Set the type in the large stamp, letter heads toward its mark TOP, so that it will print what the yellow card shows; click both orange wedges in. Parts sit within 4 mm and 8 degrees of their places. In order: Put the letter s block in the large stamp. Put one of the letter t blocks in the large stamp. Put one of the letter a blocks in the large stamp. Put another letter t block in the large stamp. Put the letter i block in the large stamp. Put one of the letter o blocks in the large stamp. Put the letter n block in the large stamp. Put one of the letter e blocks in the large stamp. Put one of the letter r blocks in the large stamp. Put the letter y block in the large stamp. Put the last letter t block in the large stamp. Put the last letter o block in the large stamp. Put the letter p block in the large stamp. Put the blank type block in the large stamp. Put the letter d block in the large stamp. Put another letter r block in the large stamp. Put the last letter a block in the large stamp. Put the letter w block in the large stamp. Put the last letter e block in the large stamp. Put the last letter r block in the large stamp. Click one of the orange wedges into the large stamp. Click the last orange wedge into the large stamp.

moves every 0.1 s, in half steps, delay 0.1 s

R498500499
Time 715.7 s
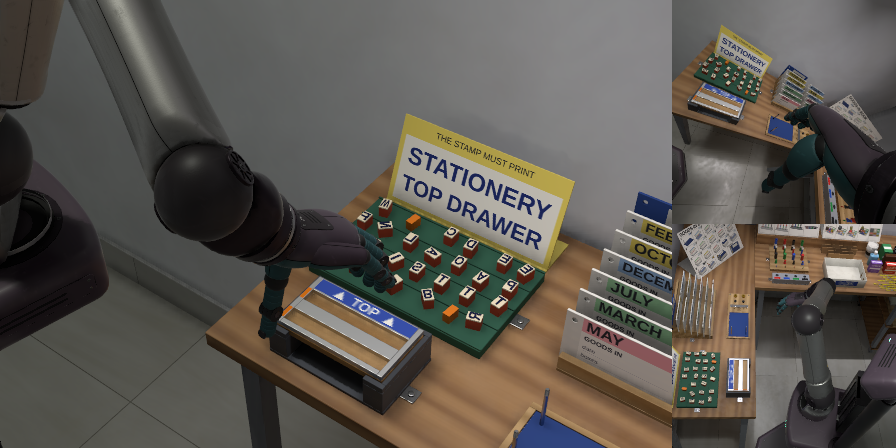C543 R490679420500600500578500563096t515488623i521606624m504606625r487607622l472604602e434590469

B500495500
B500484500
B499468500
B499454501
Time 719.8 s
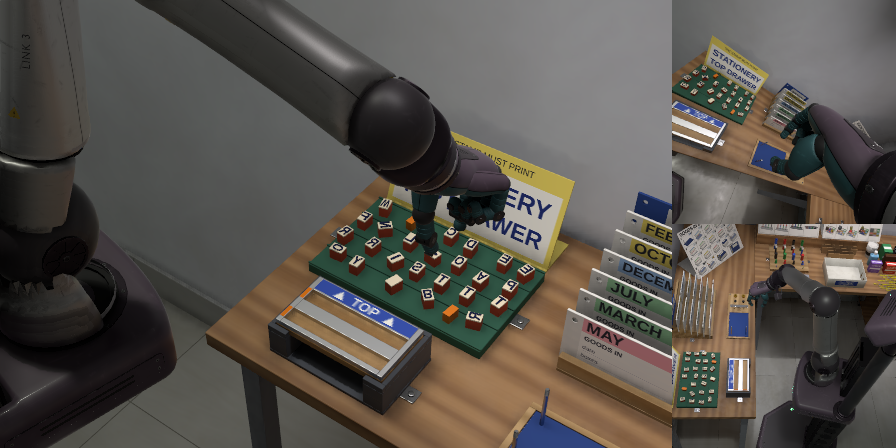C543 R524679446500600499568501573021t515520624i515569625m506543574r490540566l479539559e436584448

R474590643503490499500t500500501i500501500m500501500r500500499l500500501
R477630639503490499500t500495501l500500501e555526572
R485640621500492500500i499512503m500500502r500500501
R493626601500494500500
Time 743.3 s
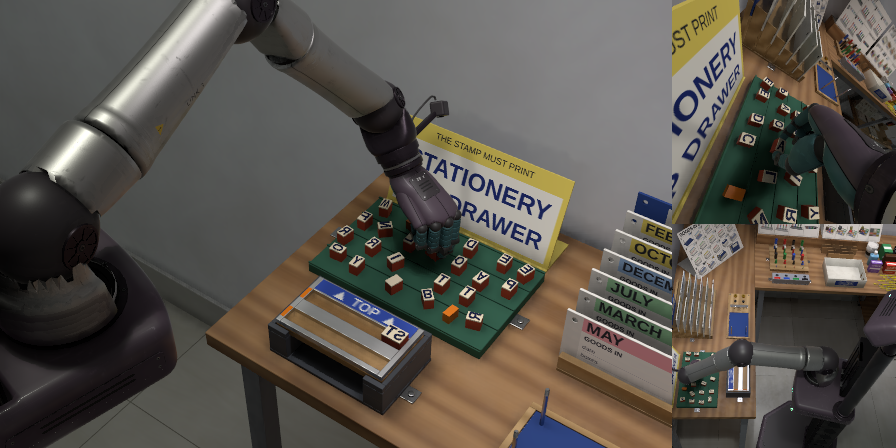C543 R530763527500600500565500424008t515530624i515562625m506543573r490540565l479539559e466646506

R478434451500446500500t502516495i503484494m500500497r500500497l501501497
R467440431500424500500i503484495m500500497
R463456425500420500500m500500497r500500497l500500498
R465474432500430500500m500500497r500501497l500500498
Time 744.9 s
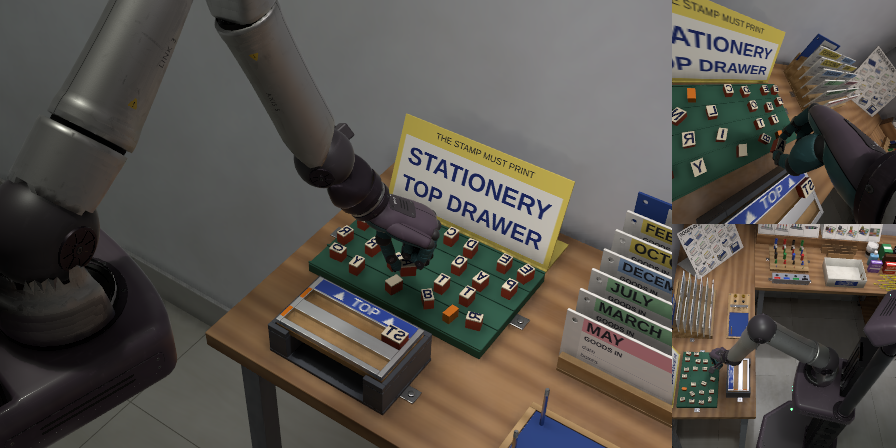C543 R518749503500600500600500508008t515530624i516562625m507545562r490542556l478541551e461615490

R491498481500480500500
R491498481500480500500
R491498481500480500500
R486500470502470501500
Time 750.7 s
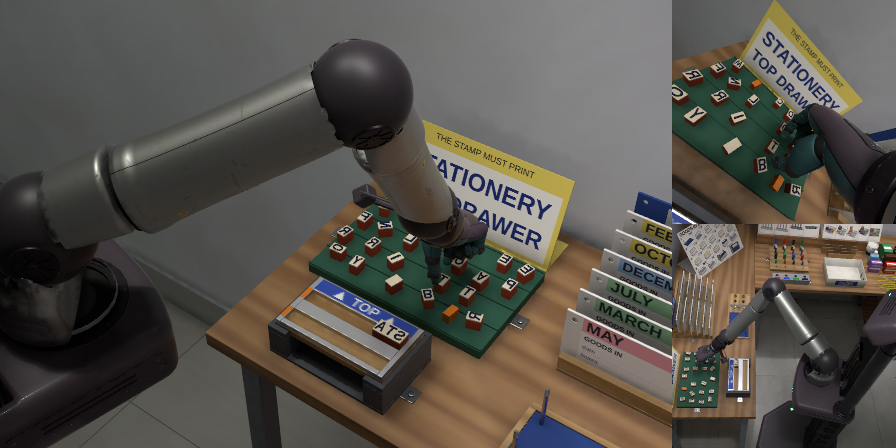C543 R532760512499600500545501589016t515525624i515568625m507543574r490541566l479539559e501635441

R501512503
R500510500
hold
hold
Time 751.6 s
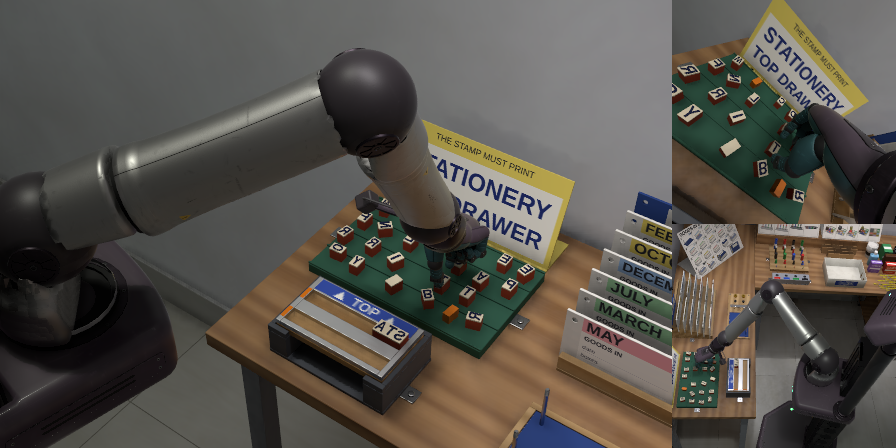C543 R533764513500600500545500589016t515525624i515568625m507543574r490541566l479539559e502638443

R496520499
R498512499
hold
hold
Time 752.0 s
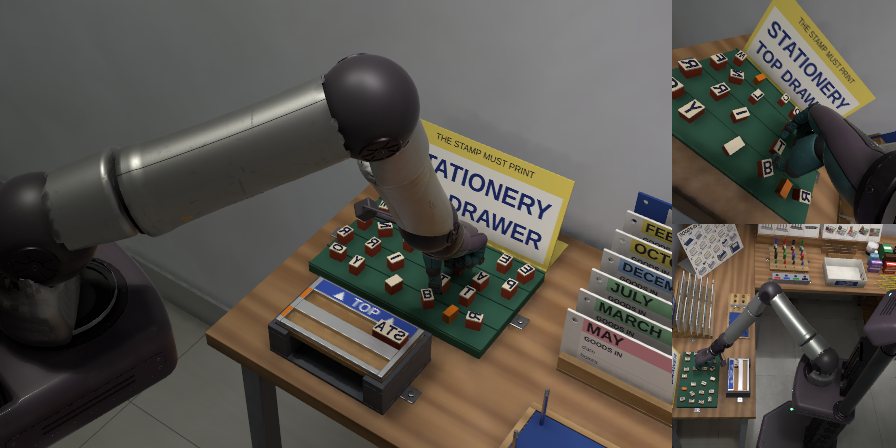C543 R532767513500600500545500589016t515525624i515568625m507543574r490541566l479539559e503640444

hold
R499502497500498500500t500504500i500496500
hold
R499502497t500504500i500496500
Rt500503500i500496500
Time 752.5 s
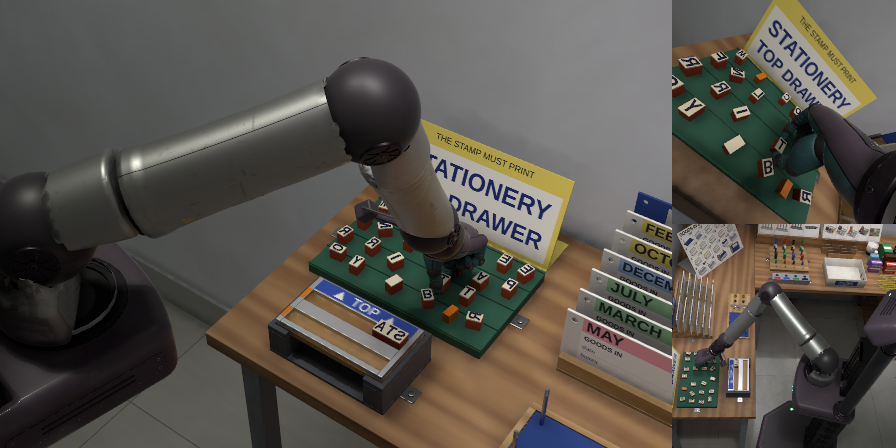C543 R532767513500600500544500590011t515528624i515565625m507543574r490541566l479539559e503641443

R498494499t500503500i500496500
R498484499t500504499i500495499
R498468499t501511497i502489496m500500497r500500497l500500498
R496452499t501516495i502484494
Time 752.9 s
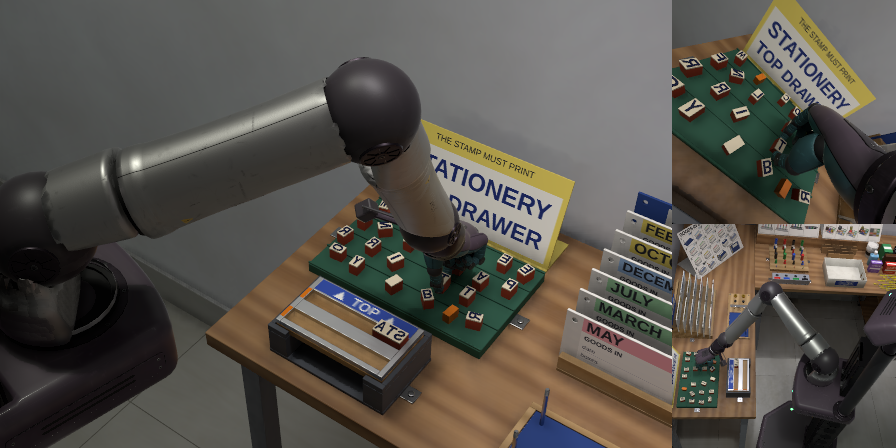C543 R532766513500600500544500590009t515529624i515563626m507543574r490541566l479539559e503641443

R489440488i502486495m500500497r500500497l501500497
R475434473t501517495i502485495m500500497r500500497
R452434447m500500497l501501498
R428440423m500500497r500500497l500500498
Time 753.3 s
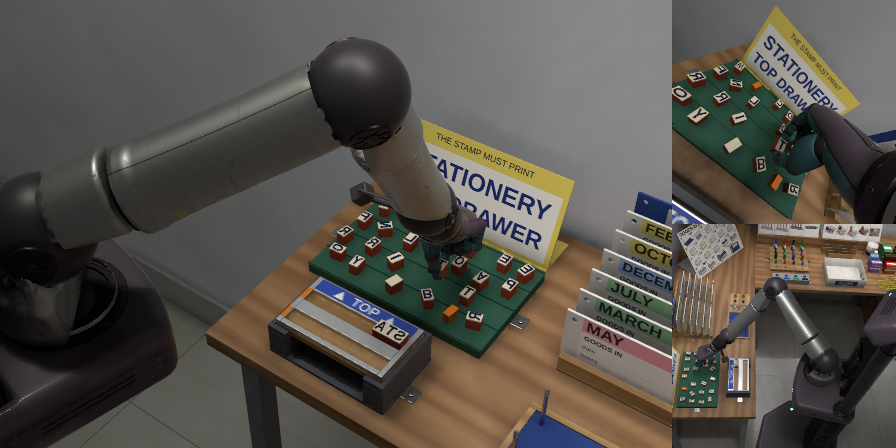C543 R530757510500600500544500590007t515530624i515562625m507543570r490541562l479539556e500634440

R406456399
R395472387t502516495m500500497r500501497l500500498
R398486390
R411496405m500500497r500501497l500501498
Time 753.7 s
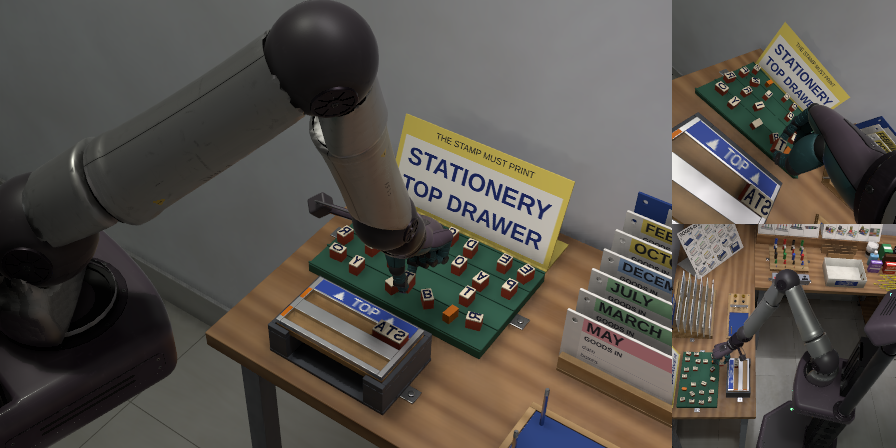C543 R516750494500600500544500590007t515530624i515562625m507543566r490541559l479540554e493620434

R437502434
R460506460t503516495m500501498r500501498l500501499
R481508481
R492508493
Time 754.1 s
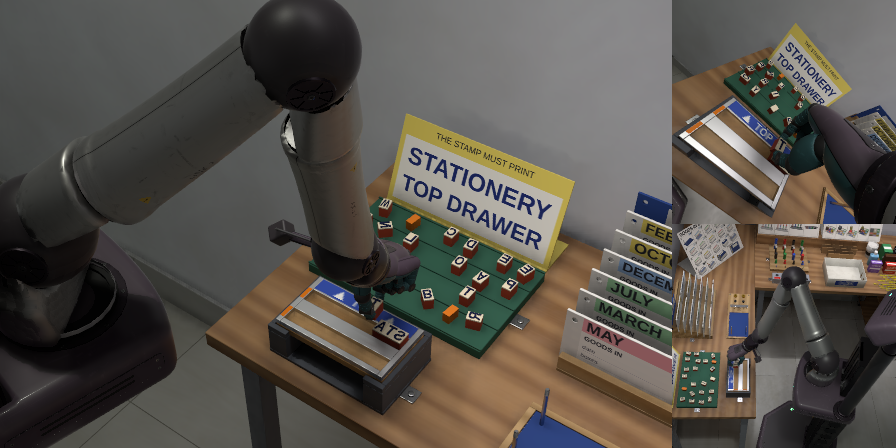C543 R506750484500600500544500590008t515530624i515562625m507544564r490542556l478541552e489615429

R497506497m499501499r500501499l500501499
hold
hold
R498500499
hold
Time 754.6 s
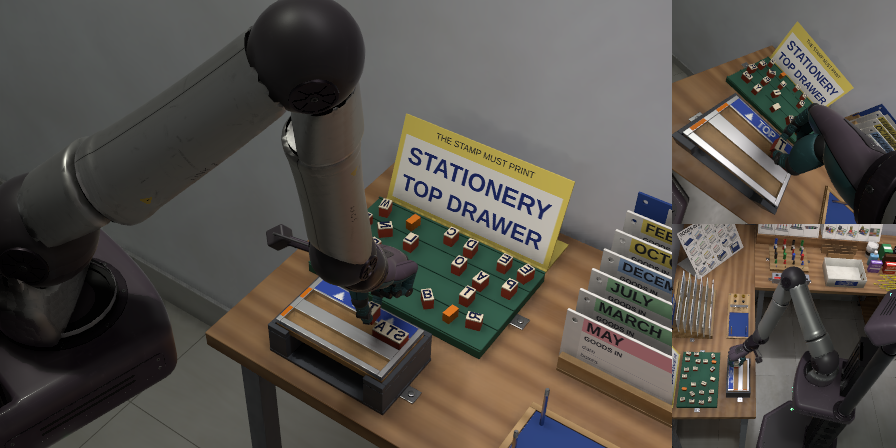C543 R505751483500600500544500590008t515530624i515562625m506545563r490543555l478542551e490616429

R498500499
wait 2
R496504499500508500500
R496508499499514502500
R496516499499514502500
R501520498
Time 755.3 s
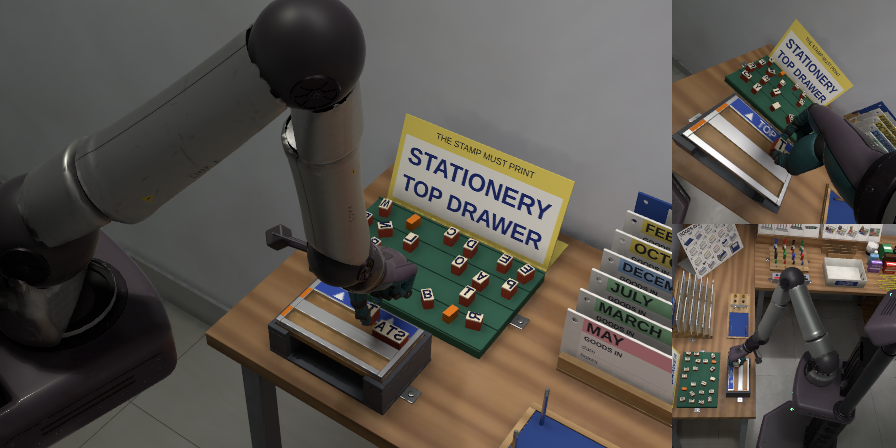C543 R505752483499600500547501588008t515530624i515562625m506545563r490543555l478542551e490616432

R501524496
R501522496
R501518496
R501514498
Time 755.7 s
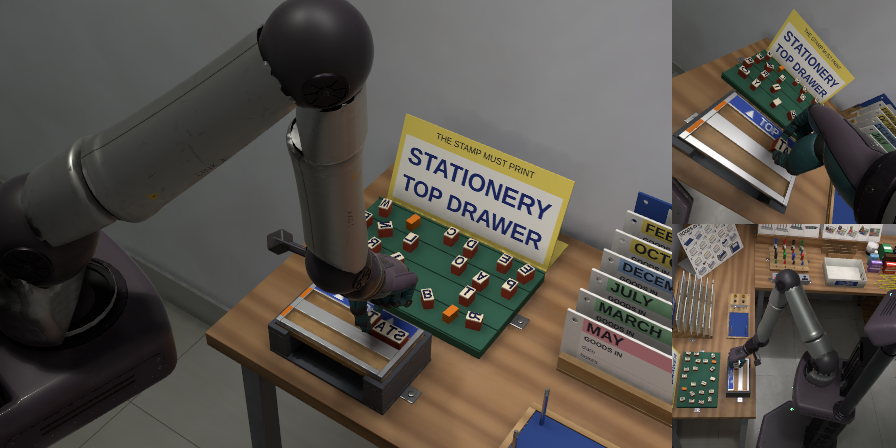C543 R505755483499600500550501586008t515530624i515562625m506545563r490543555l478542551e492619434

hold
hold
hold
Rt501512497i502489497
Rt500504499i500496499
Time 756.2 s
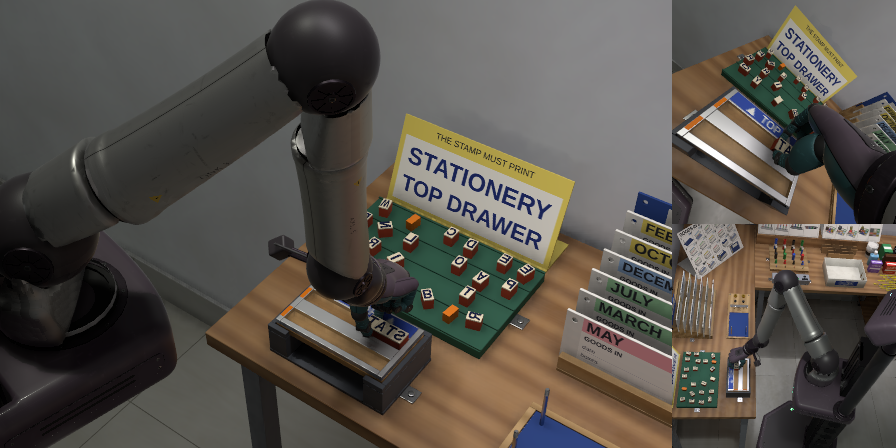C543 R505757483499600500550501586008t515530624i515562625m506545563r490543555l478542551e493620435

Rt500499500i500501500
Rt500497500i500503500
Rt500496500i500505500
R499500497
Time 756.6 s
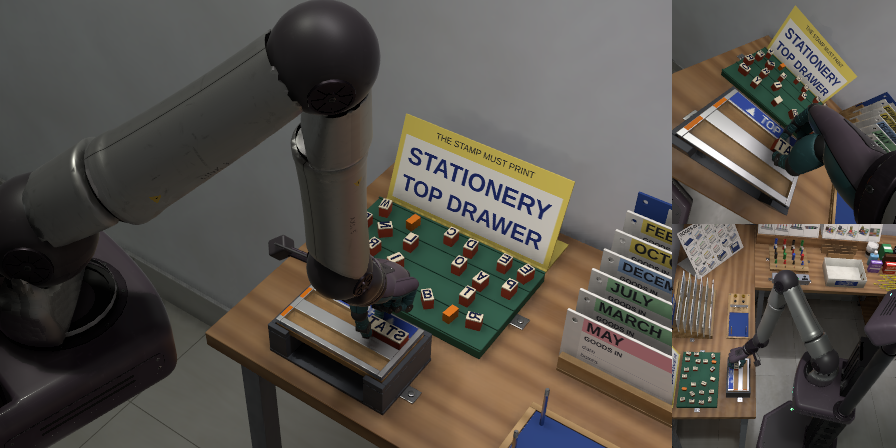C543 R506757483499600500550501586011t515528624i515563625m506545563r490543555l478542551e493620435

hold
Ri499503500
R498498499
R498490499
R498482499i500502501
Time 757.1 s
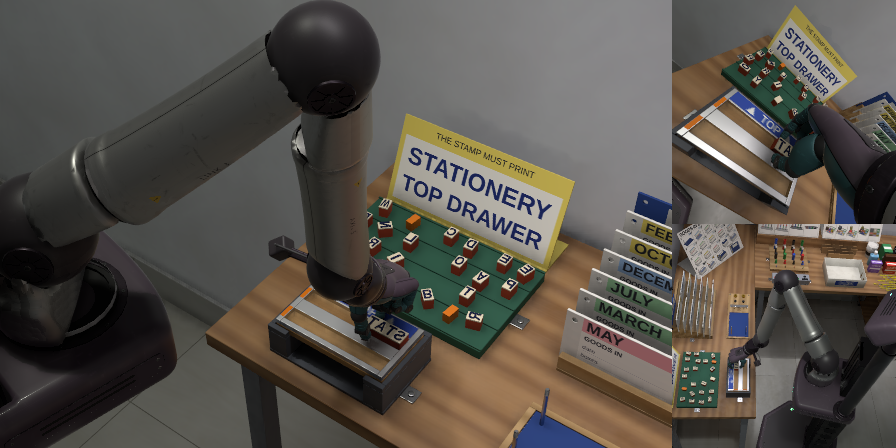C543 R506757483499600500550501586016t515525624i515567625m506545563r490543555l478542551e493620435

R498474499m500499504r500499502l500499501
R500470500t500499500m500499506r500498506l501498505
R501472511500504500500m500500506r500499504l501499504
R505476525500510500500m500498505r500499507l501498504
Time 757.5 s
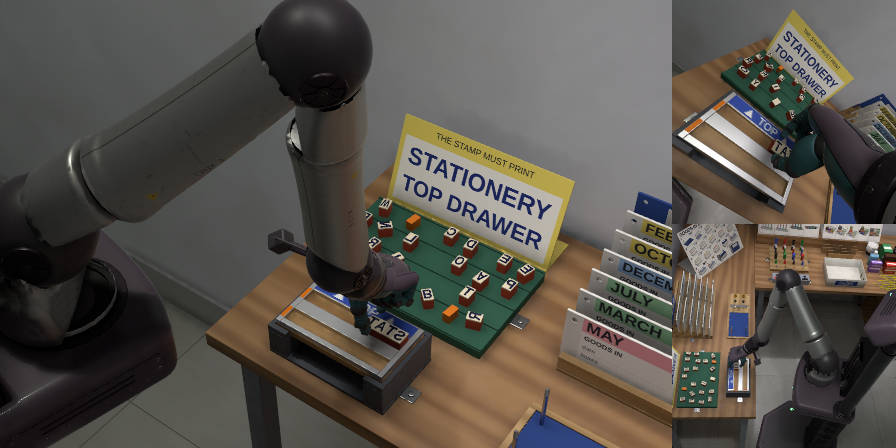C543 R506754483499600500550501587017t515525624i515570626m506544566r490542558l478541552e491618434

R510486556500520500500m500498504l501498503
R518492583501530498500m500499504r500499505
R523496606501540498500l500500502
R527500620501544498500
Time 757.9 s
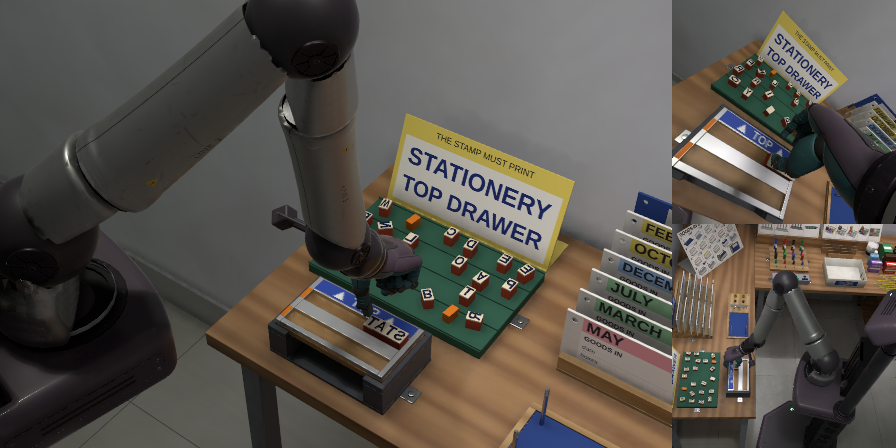C543 R507751488499600500556501583017t515524624i515570626m506542571r490541564l479538557e488615443

R527512626501546498500m500501501
R527528628499546497500m500501501l500501501
R523544619499544497500m500501501
R520552603499538497500
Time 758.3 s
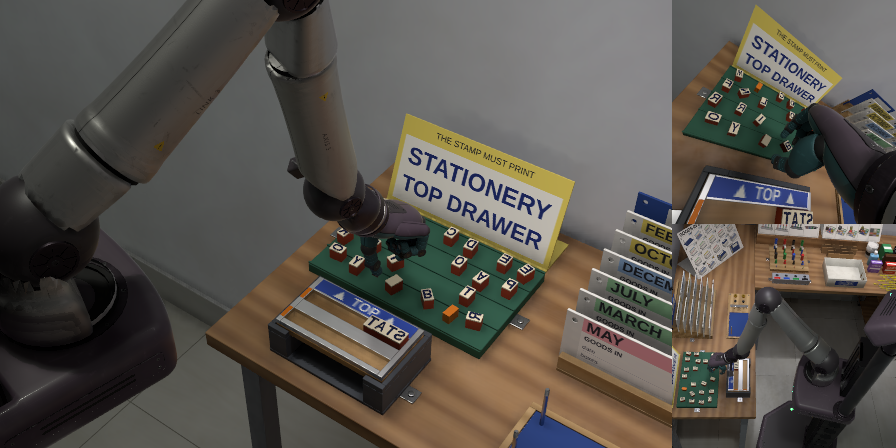C543 R512753510499600500577501564017t515524624i515570626m506543573r490540566l479539559e481616470

R513544571501526498500
R508530542501516498500
R505518516
R503514505
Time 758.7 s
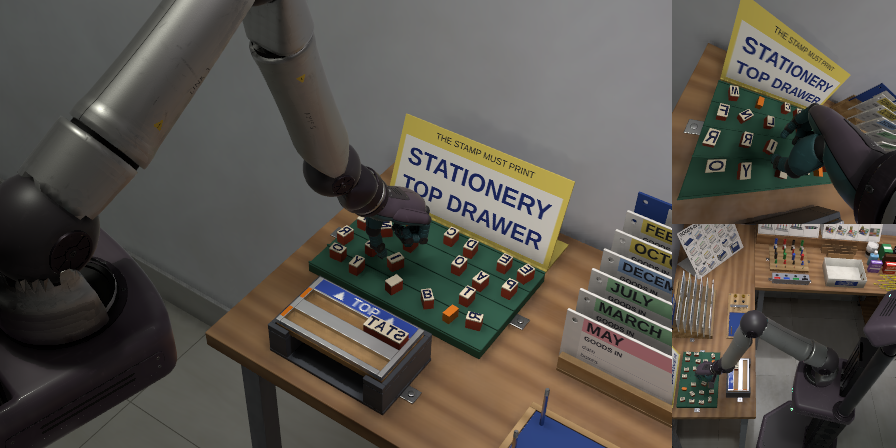C543 R515761524499600500587500550017t515524624i515570626m506543574r490540566l478539559e473625490

R501512498
hold
R499504497
hold
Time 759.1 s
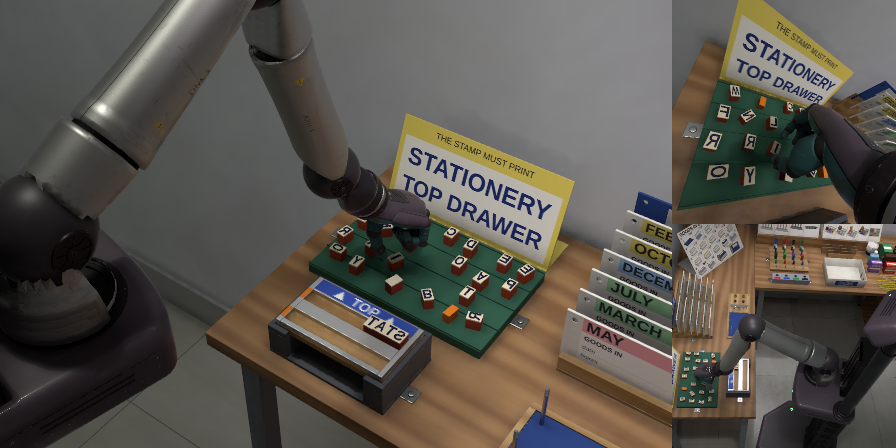C543 R515763525500600500587500549017t515524624i515570626m506543574r490540566l478539559e472627492

R501500498
hold
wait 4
R501498496
hold
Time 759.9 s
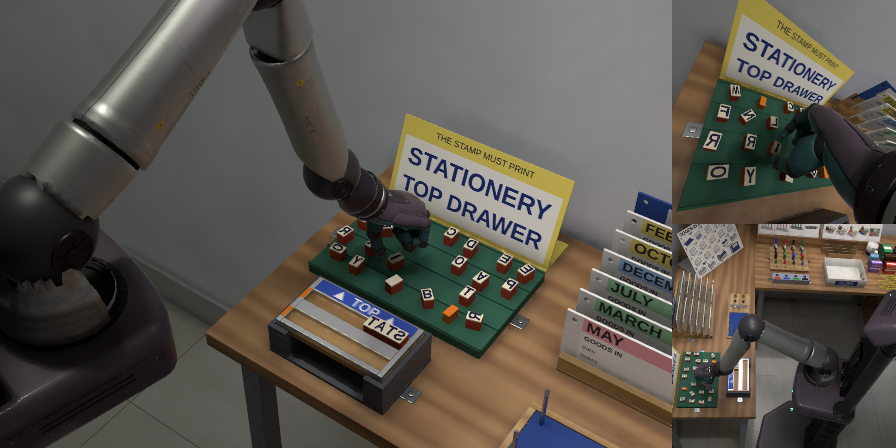C543 R515763525500600500587500549017t515524624i515570626m506543574r490540566l478539559e473627492

hold
hold
R499506496
R499512496
R499518496
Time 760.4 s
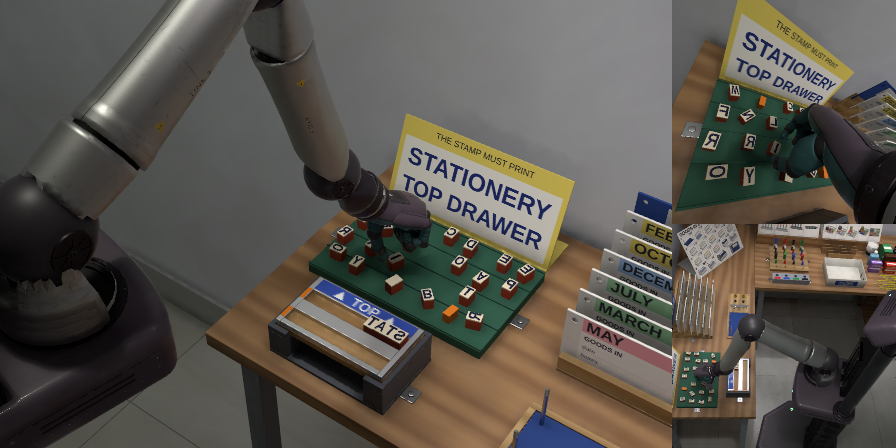C543 R515763525500600500587500549017t515524624i515570626m506543574r490540566l478539559e473627491

R501520496
hold
hold
hold
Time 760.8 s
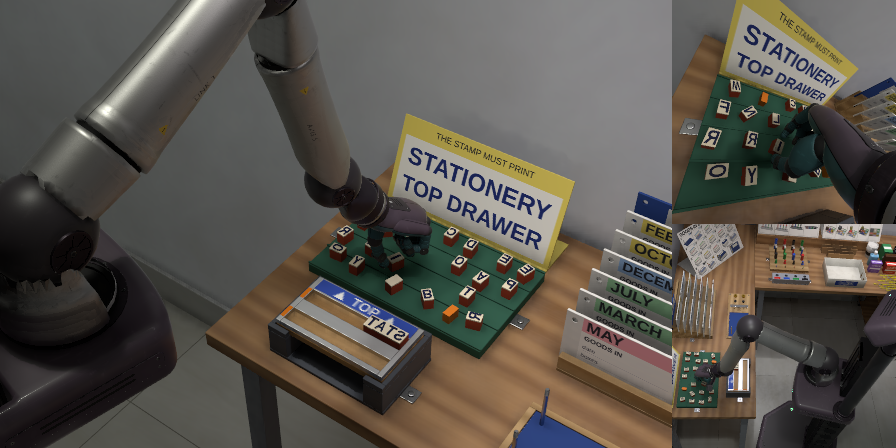C543 R516766525500600500587500549017t515524624i515570626m506543574r490540566l478539559e474630492

hold
R499502497t500504500i500494500
R498504499
Rt500504500i500494500
R499500497t500504500i501493500
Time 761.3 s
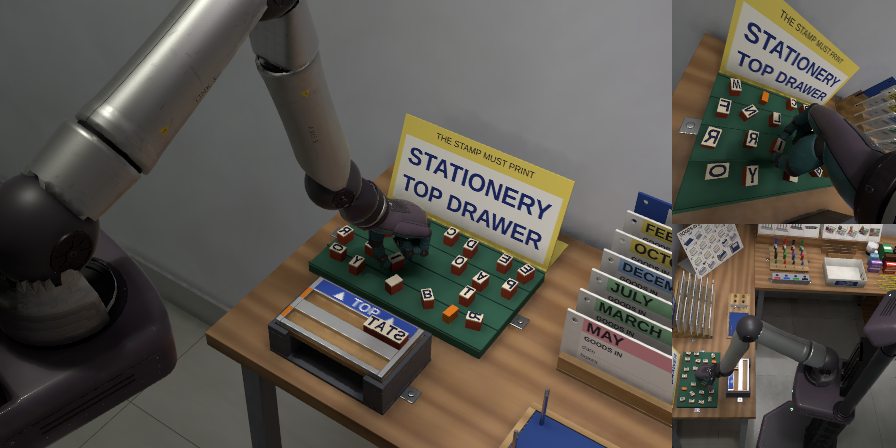C543 R516767525500600500587500549012t515527624i515565626m506543574r490540566l478539559e475631492

R499492497t500504500i501494500
R499484497t500502500i500496499
R499468497t501509498i501491497m500500498r500500498l501500499
R499452496t501515495i502485494m500500497r500500497l501500497
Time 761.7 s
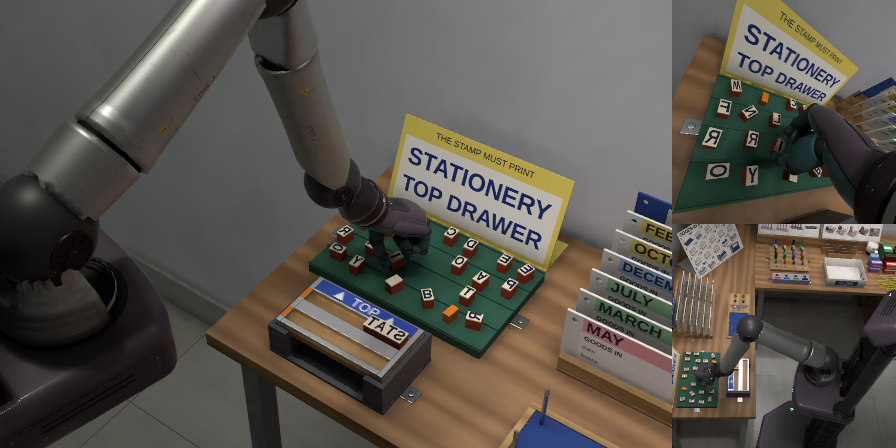C543 R515766525500600500587500549010t515528625i515562626m506544574r490540566l478539559e474630492

R496438486500496500500t502518494i503484494m500500497
R492434472500492500500t502519494i503482494m500500497r500500497l500500497
R482436446500484500500m500500497r500500497
R474442423500478500500m500500497r500500497l500501498
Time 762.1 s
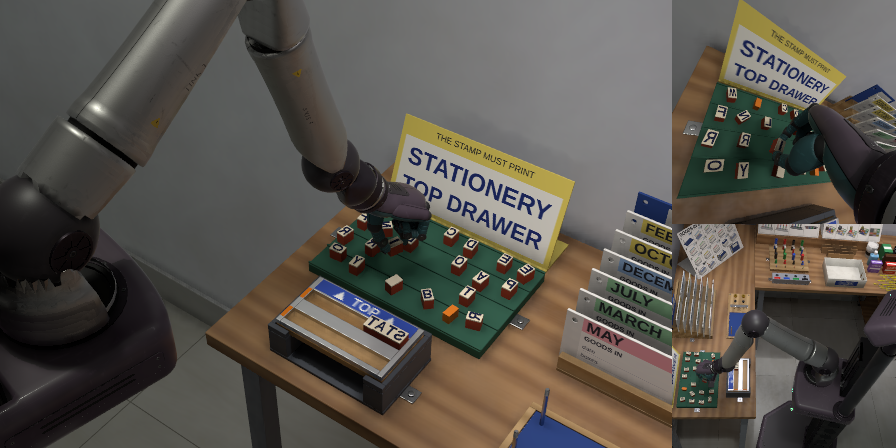C543 R515756522500600500586500551008t515529624i516561626m506544570r490540562l479539556e472622488

R467456399500470500500m500500497r500500497l501501498
R462470387500466500500
R458484380500464500500m500500497r500501497l500501498
R456492381501464503500
